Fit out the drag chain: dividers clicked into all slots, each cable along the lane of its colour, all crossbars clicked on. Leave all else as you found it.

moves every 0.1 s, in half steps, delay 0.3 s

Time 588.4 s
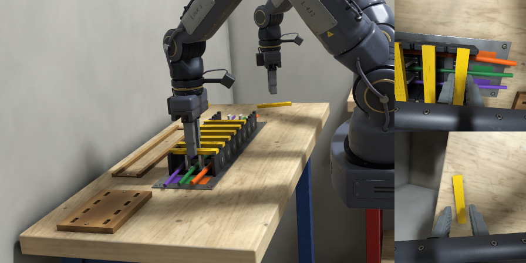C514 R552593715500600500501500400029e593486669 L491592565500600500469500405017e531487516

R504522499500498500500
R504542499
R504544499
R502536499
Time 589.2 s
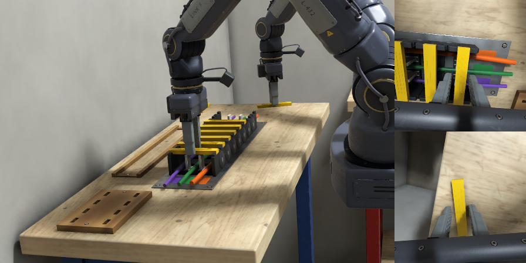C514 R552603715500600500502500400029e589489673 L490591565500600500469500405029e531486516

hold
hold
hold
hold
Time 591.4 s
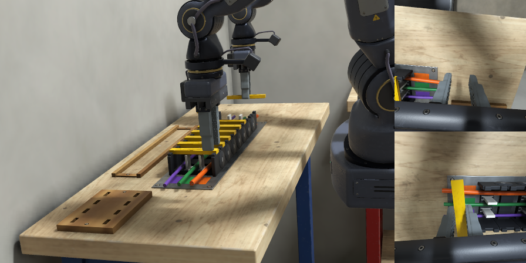C514 R526585660498600493478493403017e587478653 L500577521500600500469500405029e562475499

R473508442497506502500
R487506470
hold
hold
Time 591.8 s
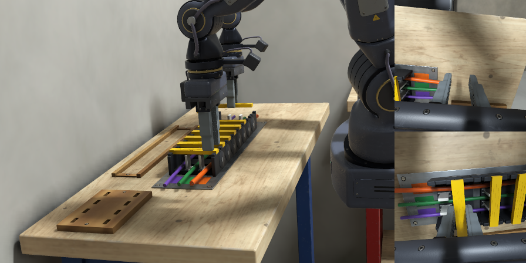C514 R516586639497600491470491405017e579479646 L500577521500600500469500405029e562475499

hold
hold
hold
R502498503
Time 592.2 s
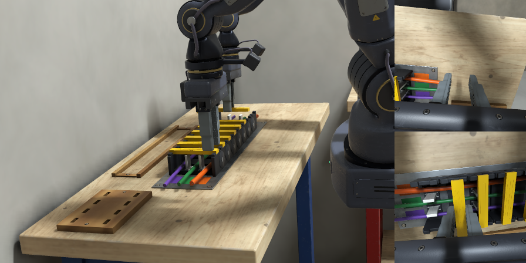C514 R514587635497599490469489405017e577479645 L500577521500600500469500405029e562475499

hold
hold
R503500500
hold
R503500500
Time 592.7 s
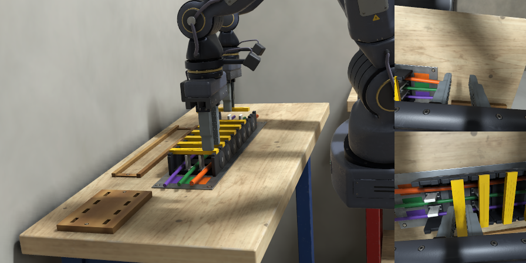C514 R514587635497599490469489405017e577479645 L500577521500600500469500405029e562475499

R503508500
R504516502
R504518502
R503514500
R502508503
R504506505502500499500
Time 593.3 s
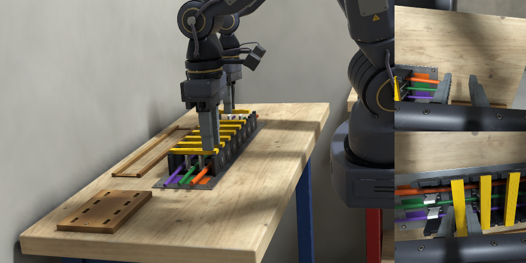C514 R514589636497599490469489405017e576480645 L500577521500600500469500405029e562475499

R502506503512500496500
R501506502521500494500
R503514500516500495500
R503522500
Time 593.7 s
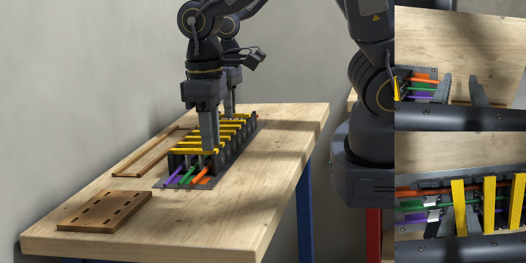C514 R514591636497599490469490405017e575481645 L500577521500600500469500405029e562475499

R503524500 L501498502
R503520500
R503508500
R503498500
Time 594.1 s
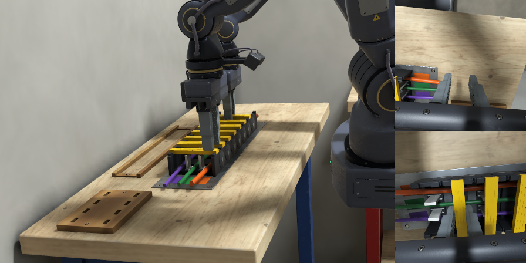C514 R514592636500600501469500405017e572481640 L500577520500600500469500405029e562475499

R503494500
L503496500
hold
hold
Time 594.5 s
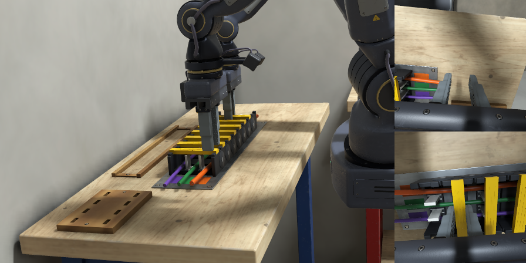C514 R514592636500600500469500405017e572481641 L500577521500600500469500405029e562475499

R503494500500500500512
hold
hold
hold
R501496502
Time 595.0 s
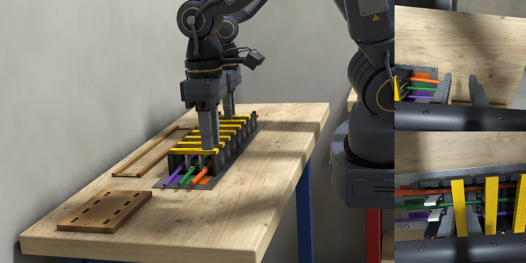C514 R514592636500600500469500405017e572481641 L500577521500600500469500405029e562475499

R501480514500506500500
R498462534500514500534
R492468572500528500500
R486482609500542500500
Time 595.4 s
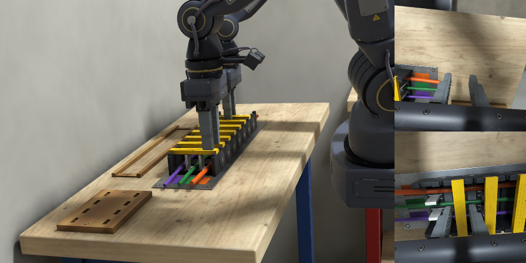C514 R514591636500600500469500405029e573480641 L500577521500600500469500405029e562475499

R484494623500554500500
R485498625500562500500
R483498626500570500500
R483500626500572500500
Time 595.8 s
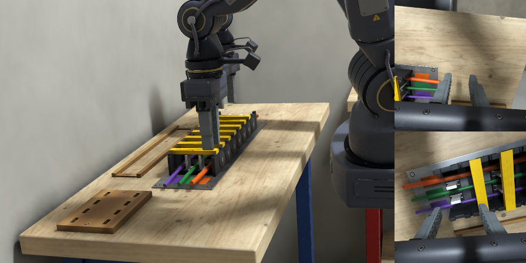C514 R512585651500600500450500413063e575480645 L500577521500600500469500405029e562475499

R485500625501572502500
R485500628501572502500
R483498626500570500500
R484500623500564500500
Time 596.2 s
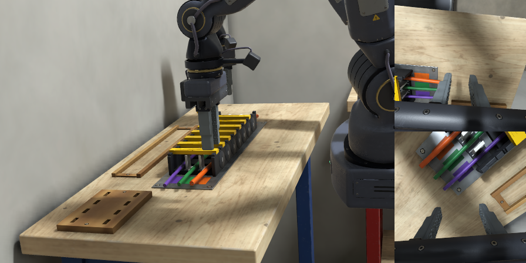C514 R508585679500600500414500449063e569486651 L500577521500600500469500405029e562475499

R482504625503558500500
R483514616503548500500
R490532579501530502500
R496542538501514502500
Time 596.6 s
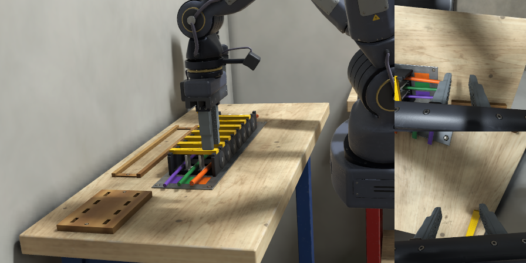C514 R504585706500600499400500499063e560498660 L500577521500600500469500405029e562475499

R498528514
R500508503
hold
hold
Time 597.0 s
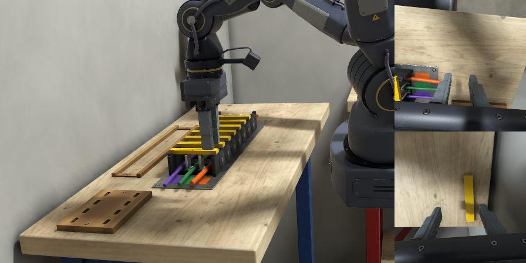C514 R502592724501600499403501525063e555514670 L500577521500600500469500405029e562475499

hold
hold
R500498497
hold
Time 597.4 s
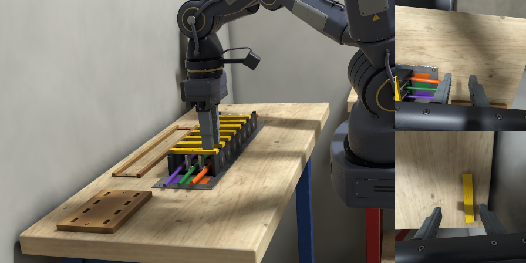C514 R501593725500600500403500525063e554514670 L500577521500600500469500405029e562475499

hold
R503498498
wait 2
R500520500500500500492
R499542498500502500500
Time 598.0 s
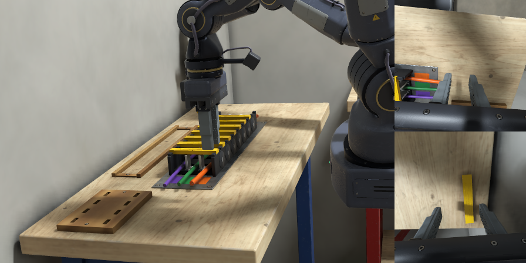C514 R501593725500600500403500525063e554514670 L500577521500600500469500405029e562475499

R500546497
R502534499
R503522500
R503512500
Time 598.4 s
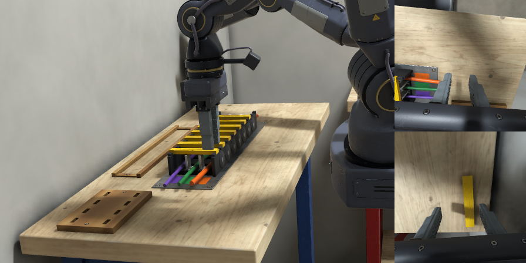C514 R501598725500600500403500525059e553516671 L500577521500600500469500405029e562475499

R502504499
hold
R502498499500500500460
R502498499500500500460
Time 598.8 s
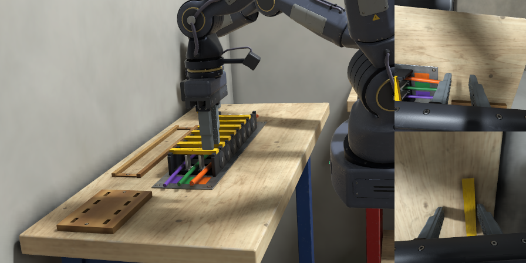C514 R501603725500600500403500525055e552518671 L500577521500600500469500405029e562475499

R502498499500500500460
hold
R502498499501500502460
R502500499501500502472
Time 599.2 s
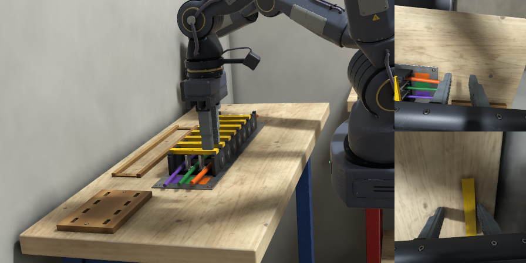C514 R501604725500600500403500525050e552519671 L500577521500600500469500405029e562475499

hold
hold
hold
hold
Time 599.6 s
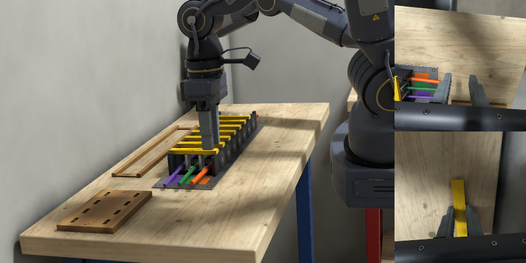C514 R501604725500600501403500525017e553518671 L500577521500600500469500405029e562475499

hold
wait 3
R502466499
R504432495500498500500
R508412474498488501500
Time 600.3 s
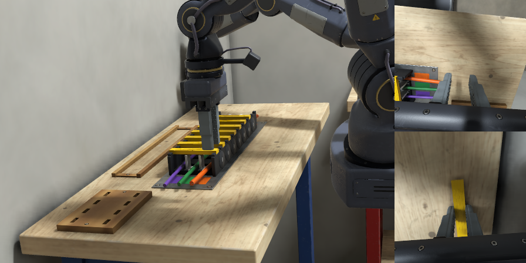C514 R501604725500600501403500525017e552518671 L500577521500600500469500405029e562475499

R514418446498476501500
R520444411498458501500
R525476388498442504500
R525494382496432505500
